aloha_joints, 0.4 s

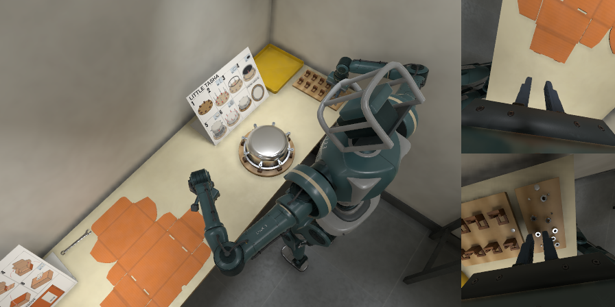R joints 38 74 -57 96 75 -75 102, 399 -441 45, 0 0 -100, -99 -15 0, 18. L joints 78 92 -85 115 87 -84 131, 339 441 165, 0 1 -100, 95 30 0, 26. Torso joints 474. Base. Camera -118 605 1381, 40 -27 -88, -65 -76 -6
[1.366, 1.608, -1.490, 2.015, 1.517, -1.462, 2.290, 0.24, 0.671, 1.289, -0.987, 1.678, 1.311, -1.310, 1.773, 0.17, 0.474, 0.000, 0.000, 0.000]

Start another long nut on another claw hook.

[1.366, 1.608, -1.490, 2.014, 1.517, -1.462, 2.290, 0.24, 0.655, 1.272, -0.994, 1.658, 1.297, -1.287, 1.770, 0.17, 0.474, 0.000, 0.000, 0.000]
